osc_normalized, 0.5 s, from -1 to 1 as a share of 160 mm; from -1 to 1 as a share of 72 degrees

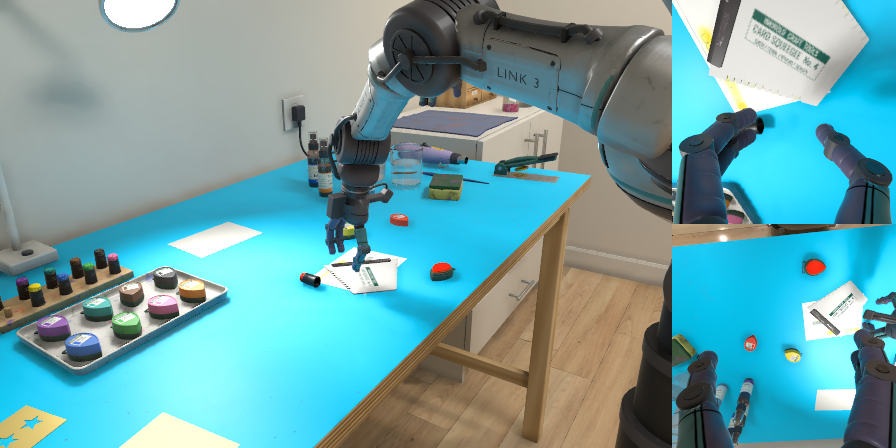R 379 -146 259, 0 0 -100, 0 100 0, 83, tips 0 -50 96, 8 49 97, -8 49 97. L 436 32 55, 19 -2 -98, -92 35 -18, 38, tips 0 27 97, 8 -23 97, -8 -23 97. Camera 12 618 377, 56 -75 -36, -81 -59 -3

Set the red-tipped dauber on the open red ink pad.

[0.000, 0.000, 0.000, 0.000, 0.000, 0.000, -1.00, 0.000, 0.000, 0.000, 0.000, 0.000, 0.000, 0.000, 0.000, 0.000, 0.122, 0.055, 0.017, 0.112, -0.094, -0.467, 0.22, 0.000, -0.052, 0.000, 0.000, 0.001, -0.001, 0.000, 0.007, -0.001]
